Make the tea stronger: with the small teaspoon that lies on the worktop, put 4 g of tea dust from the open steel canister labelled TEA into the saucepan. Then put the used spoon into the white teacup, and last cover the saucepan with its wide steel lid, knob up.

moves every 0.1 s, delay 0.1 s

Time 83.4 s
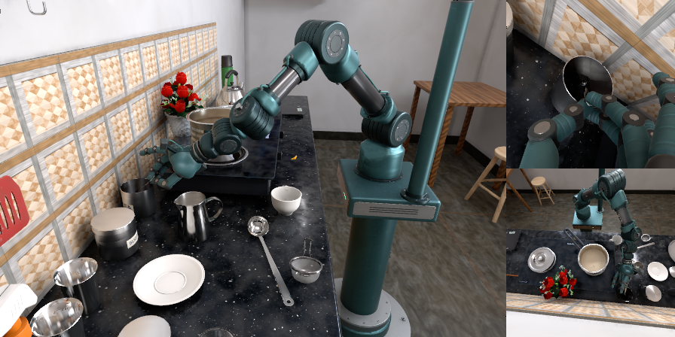C525 R432610462414550508478449583000t500493643i535577645m512502645r488500645l465578645

R510497498502500514500
R509496499502501514500
R508495498502501513500
R508489499502500513500
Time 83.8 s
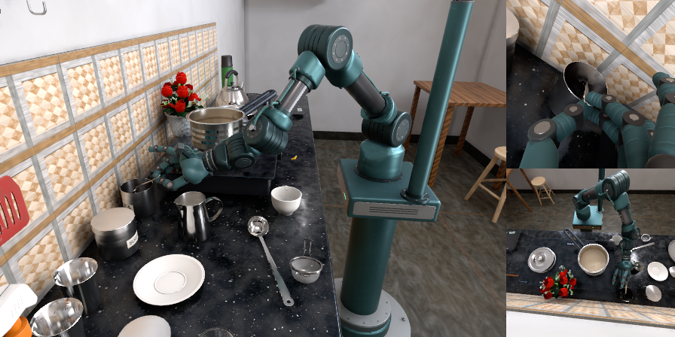C525 R435609461406533509488444582000t500493643i535577645m512502645r488500645l465578645

R509484499502500512500
R509477499501500509500
R509471499501500506500
R513465503500501503500
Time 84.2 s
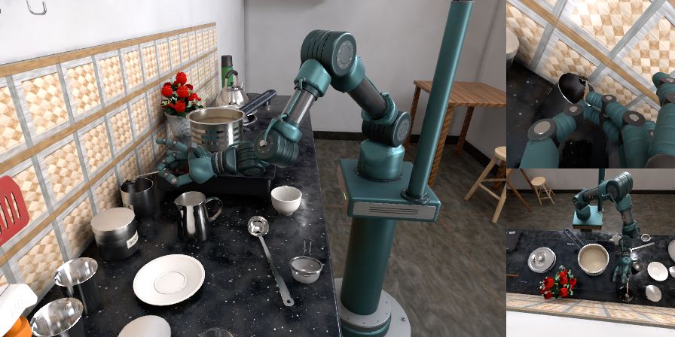C525 R439600461402517509497441580000t500493643i535577645m512502645r488500645l465578645

R516463507500502501500
R519461510500502501500
R521460511500502501500
R522460512500502501500
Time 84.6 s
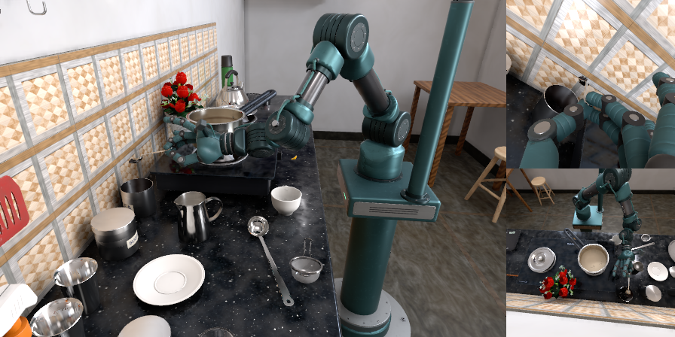C525 R446584464402515511500441580000t500493643i535577645m512502645r488500645l465578645

R522461513500503500500
R522464515501503500500
R523467517
R524473519500502500500
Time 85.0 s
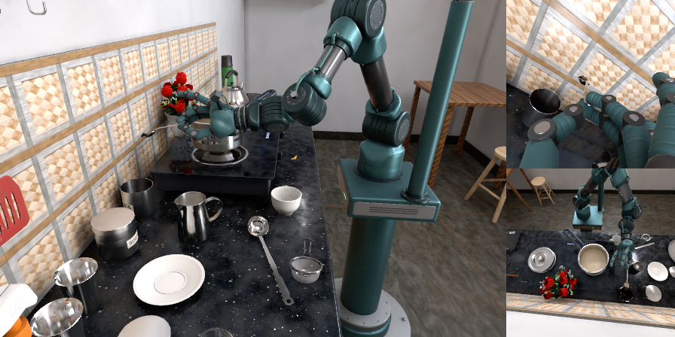C525 R455570469402514514503440580000t500493643i535577645m512502645r488500645l465578645

R525477522500503500500
R526483525500504500500
R527487528500504500500
R528492531499504500500
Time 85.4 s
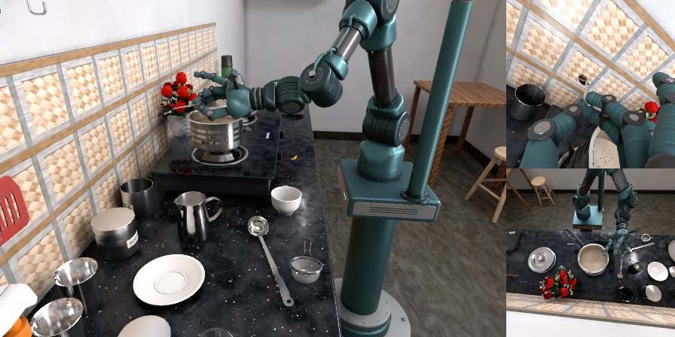C525 R467560480403514519507440580000t500493643i535577645m512502645r488500645l465578645

R529496534500504499500
R529499535500504499500
R530500536500504499500
R530501535499504499500
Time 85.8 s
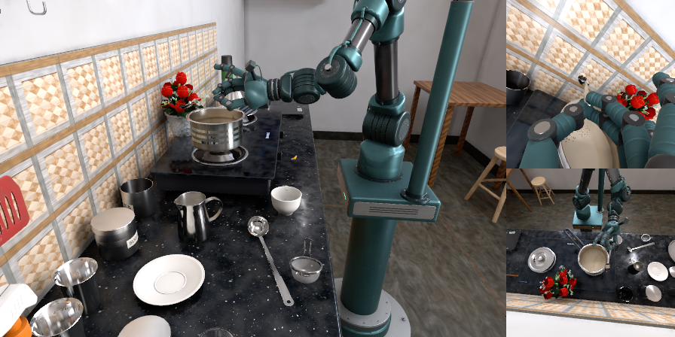C525 R479558494404515523510441580000t500493643i535577645m512502645r488500645l465578645

R528500535499504498500
R522497533499501493500
R514495529497499488500
R508492526495496482500
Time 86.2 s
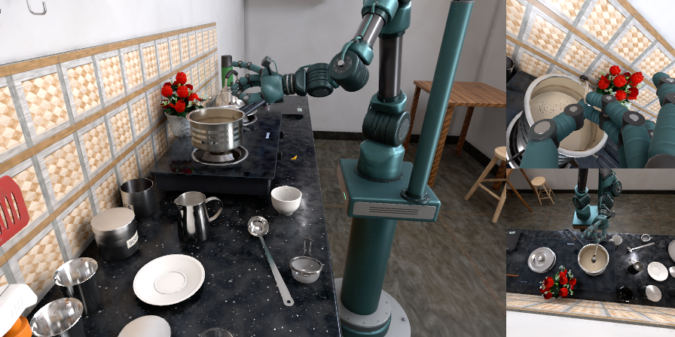C525 R490558508406522526508441580000t500493643i535577645m512502645r488500645l465578645

R502491523495494478500
R499488520495493477500
R495488517495492477500
R491487514495492477500
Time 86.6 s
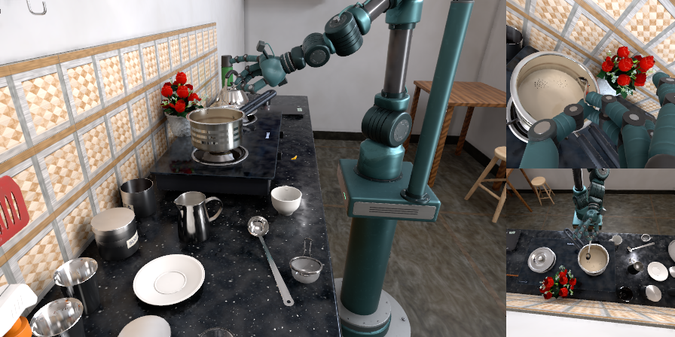C525 R491554517415551516485448584000t500493643i535577645m512502645r488500645l465578645

R488487511496492477500
R485488508497492476500
R483489508497492476500
R483490507498493479500
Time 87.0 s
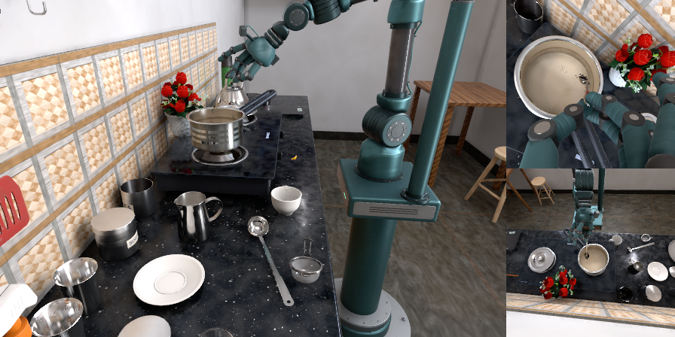C525 R486549522436577504460462583000t500493643i535577645m512502645r488500645l465578645

R485491506498494482500
R490494504498496487500
R494497503499497492500
R498499501500499496500
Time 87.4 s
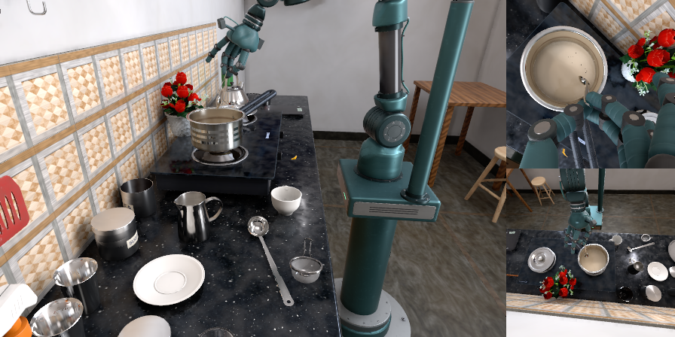C525 R481546524455589498446475581000t500493643i535577645m512502645r488500645l465578645

hold
hold
hold
hold
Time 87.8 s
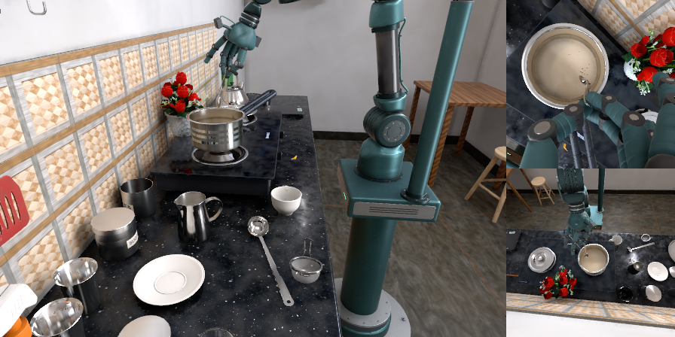C525 R480546524457590498445476580000t500493643i535577645m512502645r488500645l465578645

R500500500
hold
hold
hold
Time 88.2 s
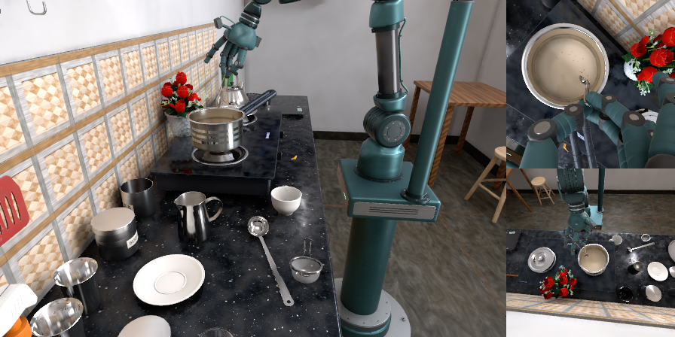C525 R480546524457590498445476580000t500493643i535577645m512502645r488500645l465578645

hold
hold
hold
hold
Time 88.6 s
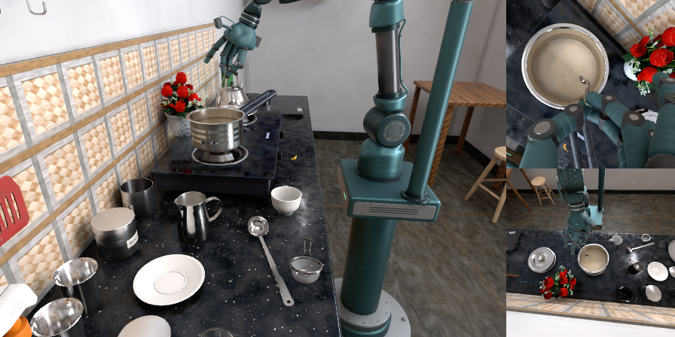C525 R480546524457590498445476580000t500493643i535577645m512502645r488500645l465578645

hold
hold
hold
hold
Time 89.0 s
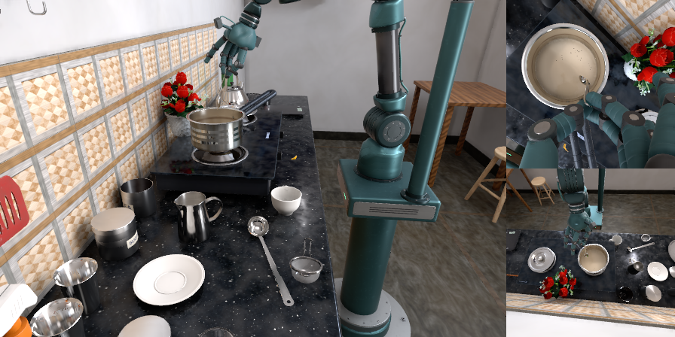C525 R480546524457590498445476580000t500493643i535577645m512502645r488500645l465578645

hold
hold
hold
hold
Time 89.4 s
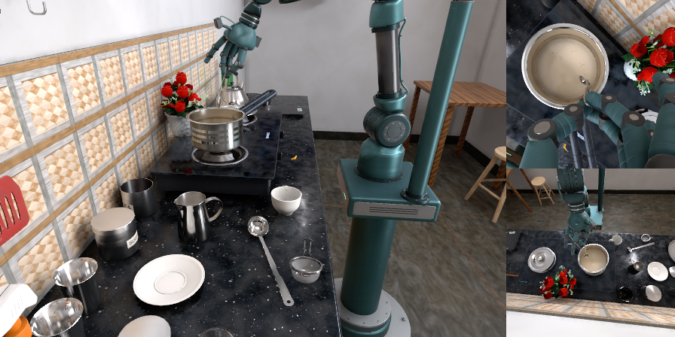C525 R480546524457590498445476580000t500493643i535577645m512502645r488500645l465578645

hold
hold
hold
hold
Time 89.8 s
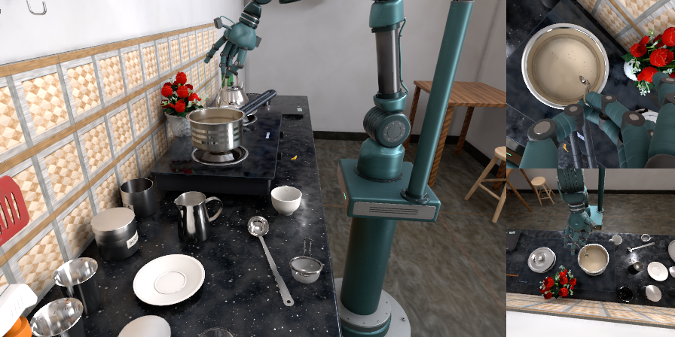C525 R480546524457590498445476580000t500493643i535577645m512502645r488500645l465578645

hold
hold
hold
hold
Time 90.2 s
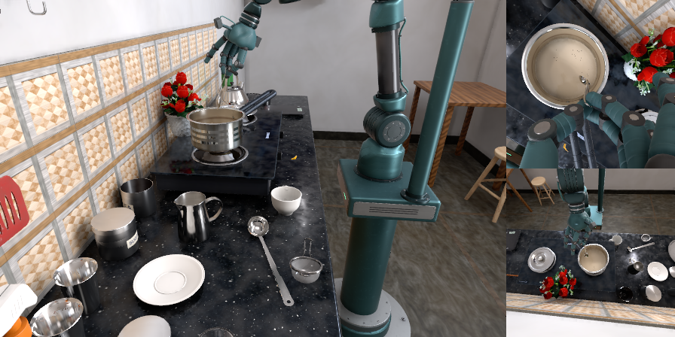C525 R480546524457590498445476580000t500493643i535577645m512502645r488500645l465578645

hold
hold
hold
hold
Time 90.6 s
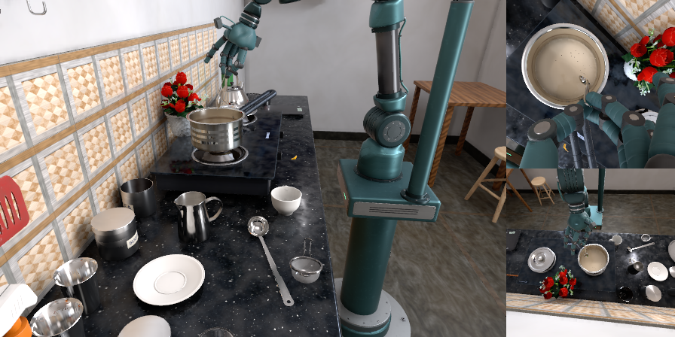C525 R480546524457590498445476580000t500493643i535577645m512502645r488500645l465578645

hold
hold
hold
hold
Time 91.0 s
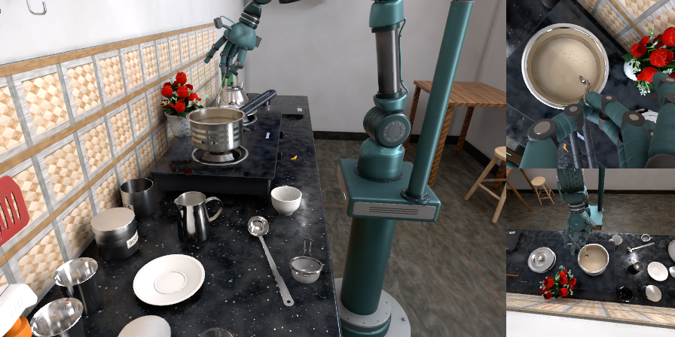C525 R480546524457590498445476580000t500493643i535577645m512502645r488500645l465578645

hold
hold
hold
hold
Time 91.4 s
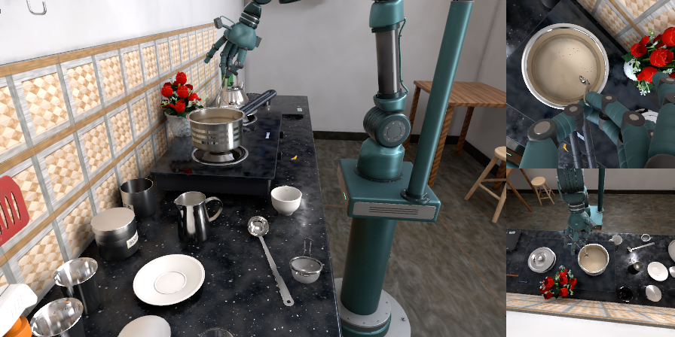C525 R480546524457590498445476580000t500493643i535577645m512502645r488500645l465578645

hold
hold
hold
hold
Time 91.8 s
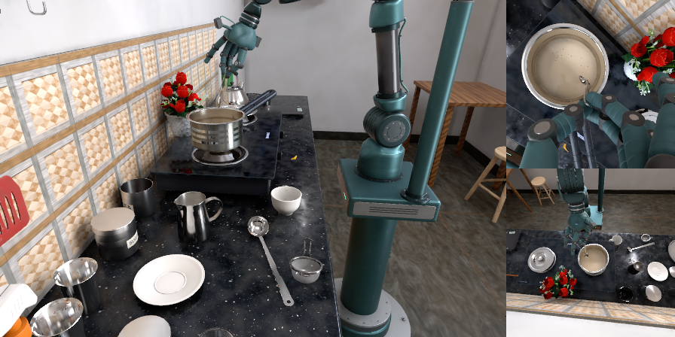C525 R480546524457590498445476580000t500493643i535577645m512502645r488500645l465578645

hold
hold
hold
hold
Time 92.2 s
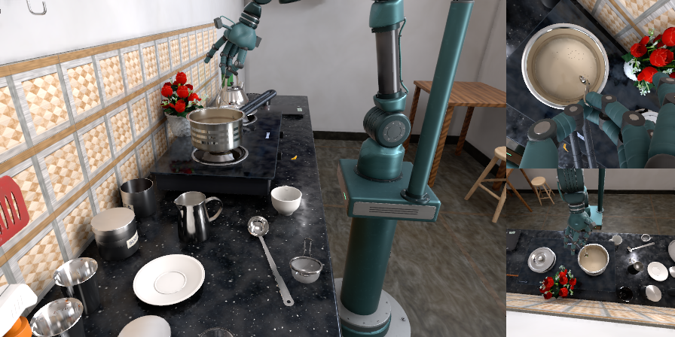C525 R480546524457590498445476580000t500493643i535577645m512502645r488500645l465578645

hold
hold
hold
hold
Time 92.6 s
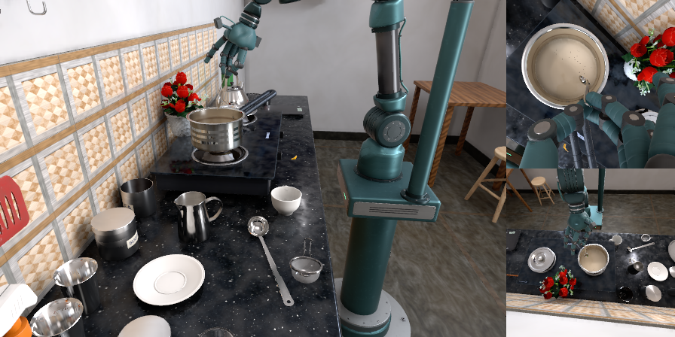C525 R480546524457590498445476580000t500493643i535577645m512502645r488500645l465578645

hold
hold
hold
hold
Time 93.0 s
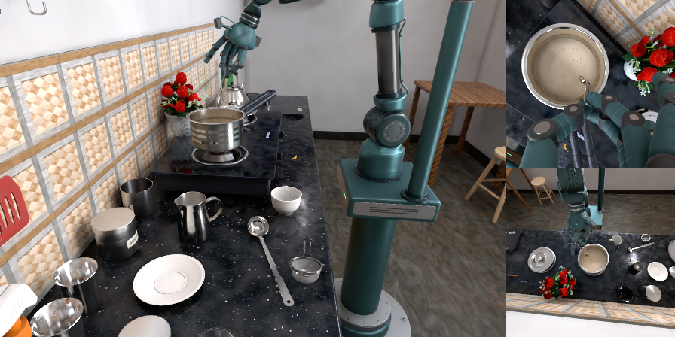C525 R480546524457590498445476580000t500493643i535577645m512502645r488500645l465578645

hold
hold
hold
hold
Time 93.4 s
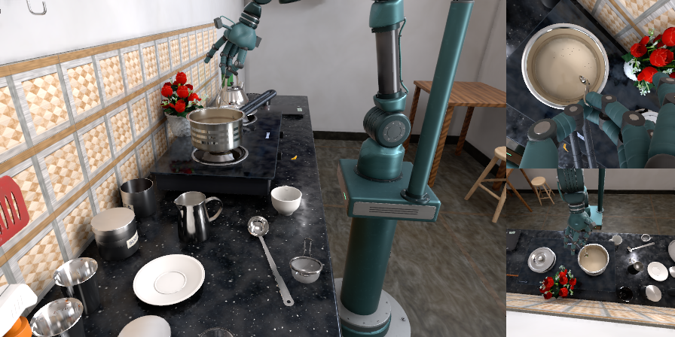C525 R480546524457590498445476580000t500493643i535577645m512502645r488500645l465578645

hold
hold
hold
hold
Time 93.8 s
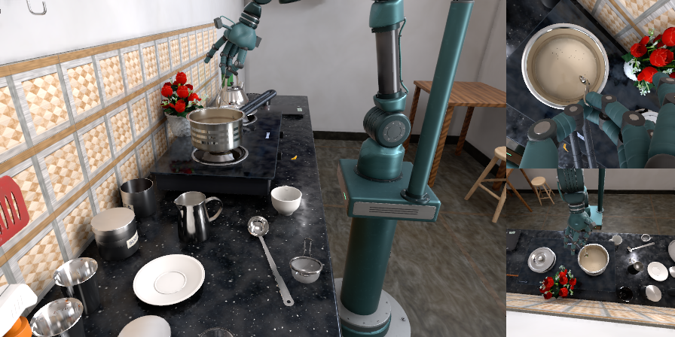C525 R480546524457590498445476580000t500493643i535577645m512502645r488500645l465578645

hold
hold
hold
hold
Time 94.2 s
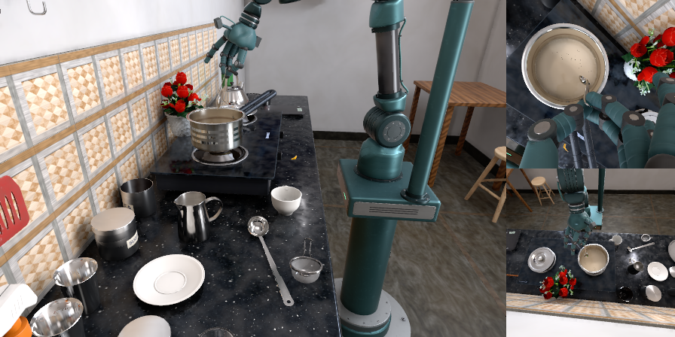C525 R480546524457590498445476580000t500493643i535577645m512502645r488500645l465578645

hold
hold
hold
hold
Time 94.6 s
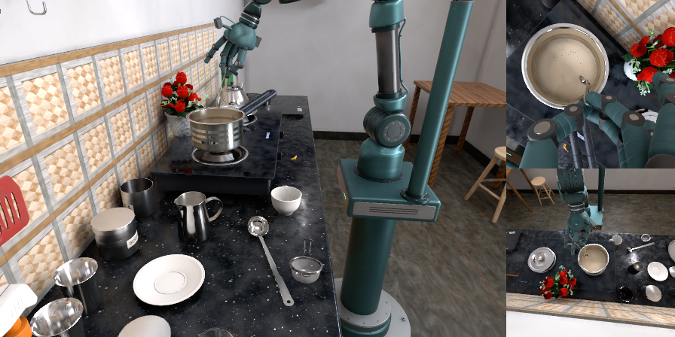C525 R480546524457590498445476580000t500493643i535577645m512502645r488500645l465578645

hold
hold
hold
hold
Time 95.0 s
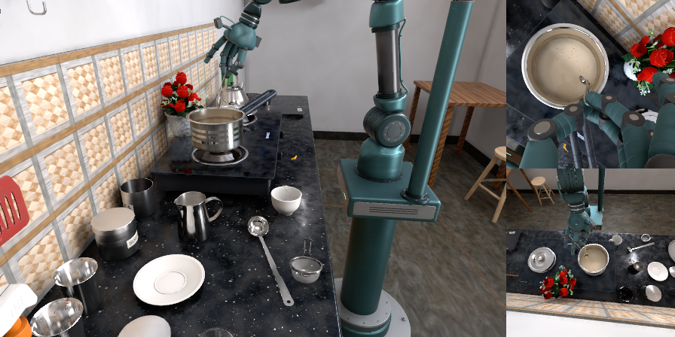C525 R480546524457590498445476580000t500493643i535577645m512502645r488500645l465578645

hold
hold
hold
hold
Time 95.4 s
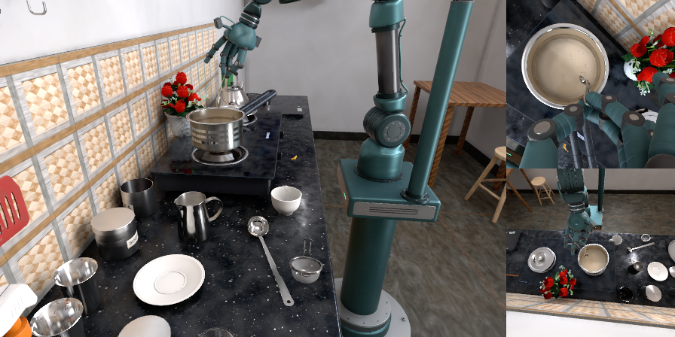C525 R480546524457590498445476580000t500493643i535577645m512502645r488500645l465578645

hold
hold
hold
hold
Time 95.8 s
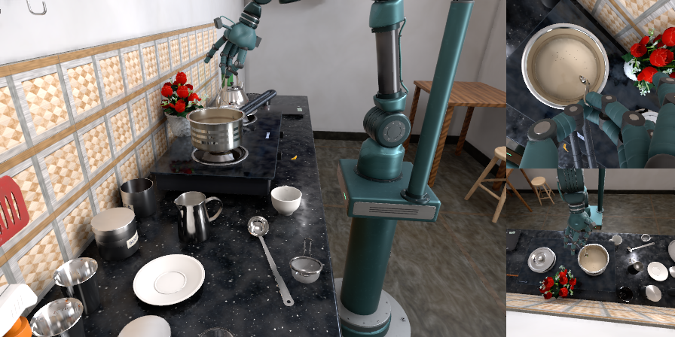C525 R480546524457590498445476580000t500493643i535577645m512502645r488500645l465578645

hold
hold
hold
hold
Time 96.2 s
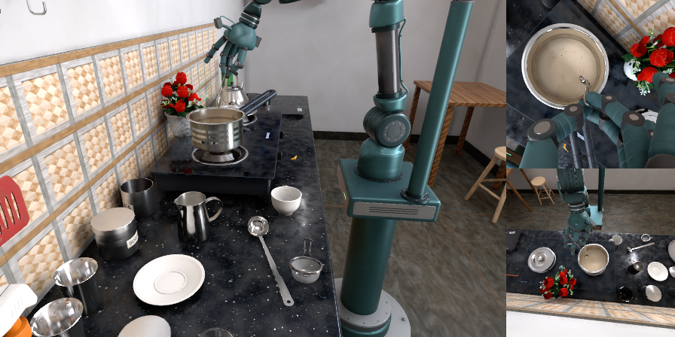C525 R480546524457590498445476580000t500493643i535577645m512502645r488500645l465578645

hold
hold
hold
hold
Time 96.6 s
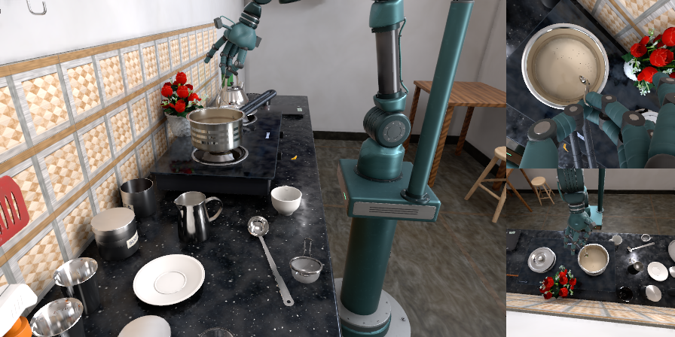C525 R480546524457590498445476580000t500493643i535577645m512502645r488500645l465578645

hold
hold
hold
hold
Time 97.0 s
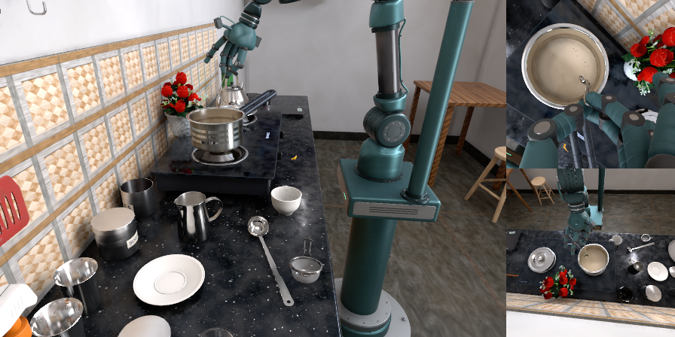C525 R480546524457590498445476580000t500493643i535577645m512502645r488500645l465578645

hold
hold
R497498494500501500500
R494496487500504500500
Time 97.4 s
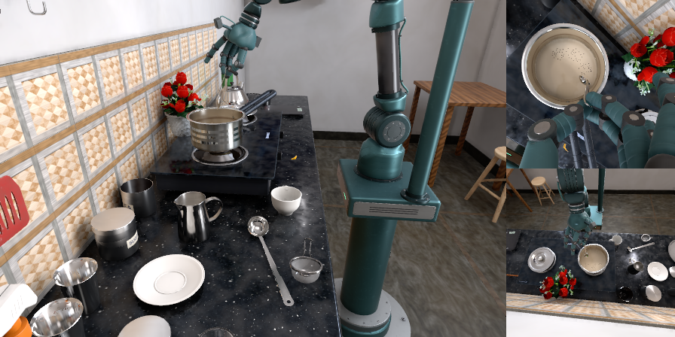C525 R480546524457590498445476580000t500493643i535577645m512502645r488500645l465578645

R489494476500508500500
R485492468500511500500
R482490461500512500500
R481490459500512501500
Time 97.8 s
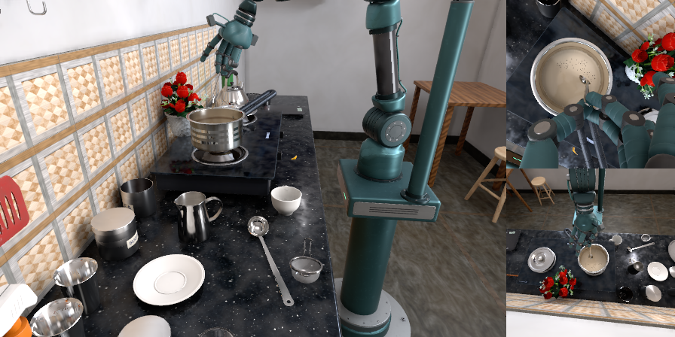C525 R475543513457590503456476586000t500493643i535577645m512502645r488500645l465578645

R477493459500509502500
R473498460500505503500
R468503460501501504500
R466507461501498505500
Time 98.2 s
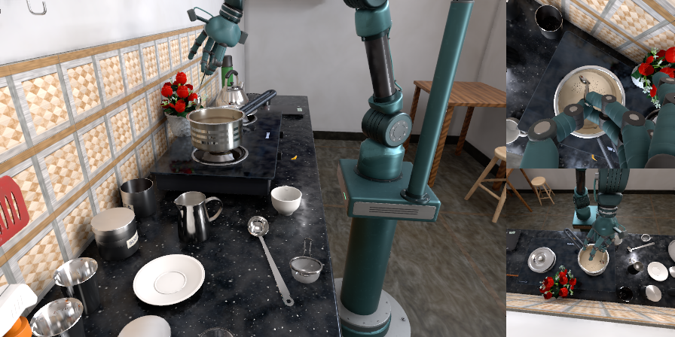C525 R465541496455589508466475591000t500493643i535577645m512502645r488500645l465578645

R465513462501497505500
R467518465501496504500
R470525469501496503500
R471531472500497502500
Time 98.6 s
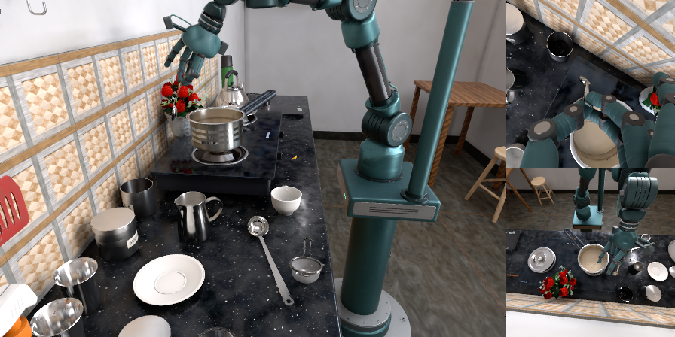C525 R451547481450586507463472589000t500493643i535577645m512502645r488500645l465578645

R473538474500497500500
R475542476
R475544477500497499500
R476543478
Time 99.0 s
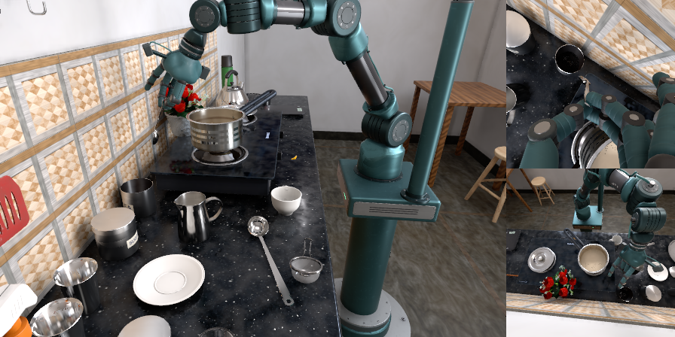C525 R439563470450587506460471587000t500493643i535577645m512502645r488500645l465578645

R478544481499498499500
R483541484499498499500
R489541491
R495539496499499499500
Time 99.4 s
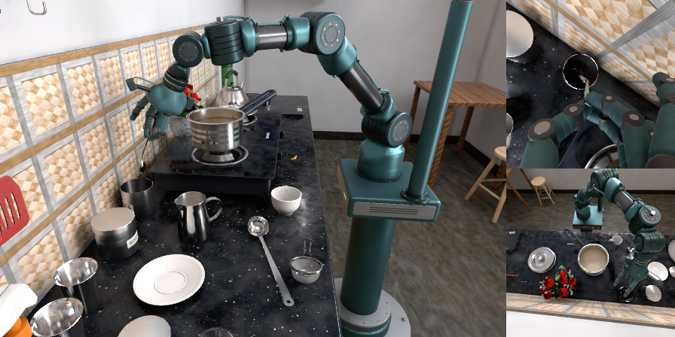C525 R431581462452588504457473586000t500493643i535577645m512502645r488500645l465578645

R499538499499500498500
R500537500
R500531500500500499500
R500522501
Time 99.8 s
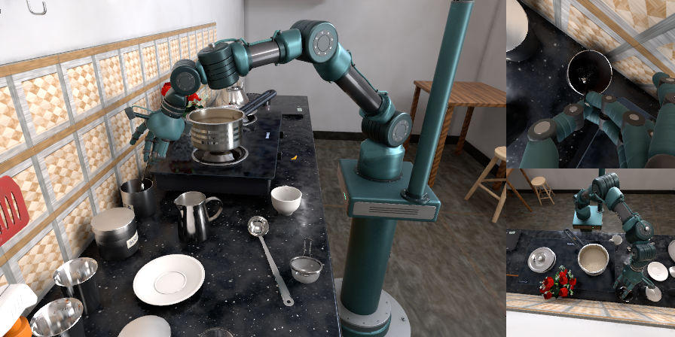C525 R430596462454589503456474586000t500493643i535577645m512502645r488500645l465578645

R501517500500499502500
R501515500500499504500
R502511499501500508500
R502508500502500511500
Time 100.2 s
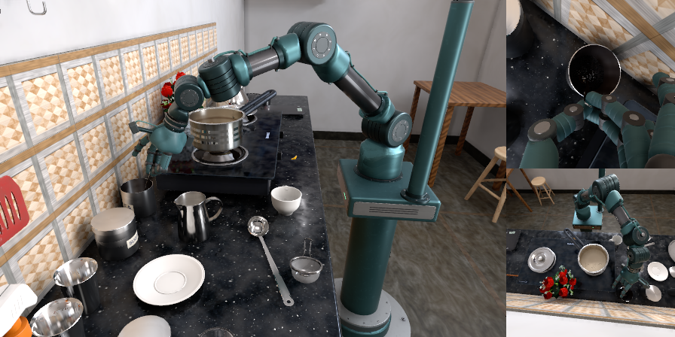C525 R430605462450587503457472586000t500493643i535577645m512502645r488500645l465578645

R501506499502500513500
R499507501502500513500
R497508500502500513500
R496508501502500513500
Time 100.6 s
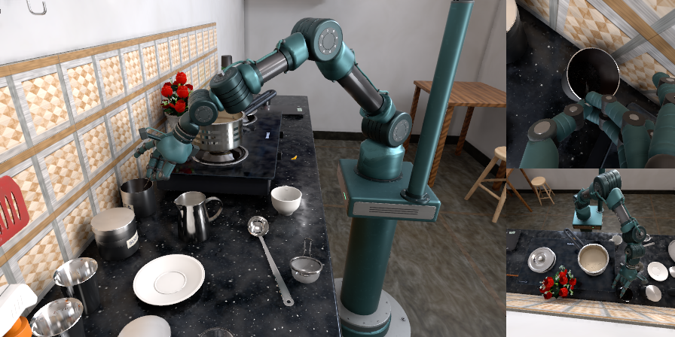C525 R430607462437578505462464585000t500493643i535577645m512502645r488500645l465578645

R497508501502500513500
R499507500501500513500
R503504499502500513500
R506502499502500514500
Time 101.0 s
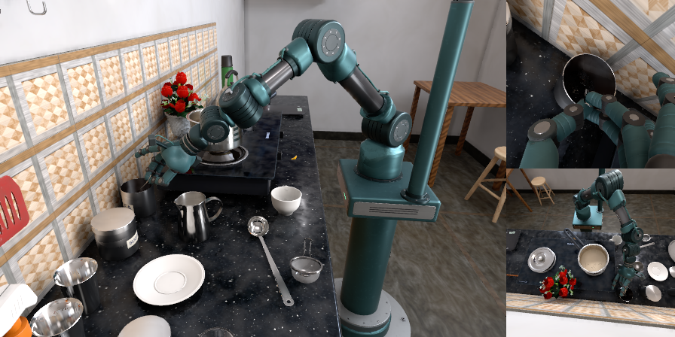C525 R429610462422563507471455584000t500493643i535577645m512502645r488500645l465578645

R509500499502500514500
R510500499502500513500
R509498499502501513500
R508498499502501514500
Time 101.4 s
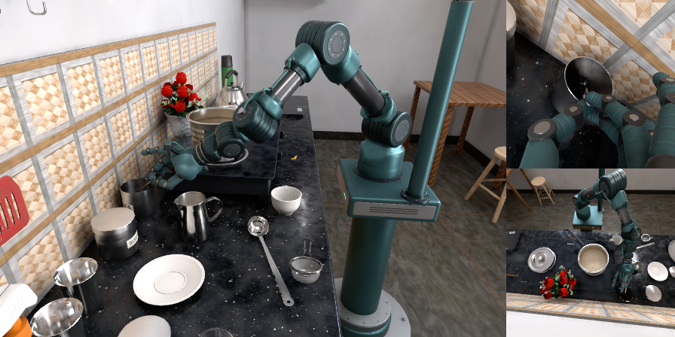C525 R432610462412546508480447583000t500493643i535577645m512502645r488500645l465578645

R509497498502500514500
R509495499502500513500
R508491499501500513500
R508487498501500512500
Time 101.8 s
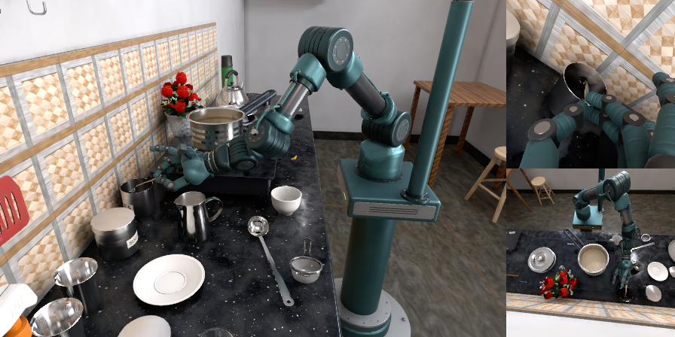C525 R436608461405531509490443581000t500493643i535577645m512502645r488500645l465578645

R509480498502500509500
R509473499501500507500
R511469502500501504500
R513466504500501502500
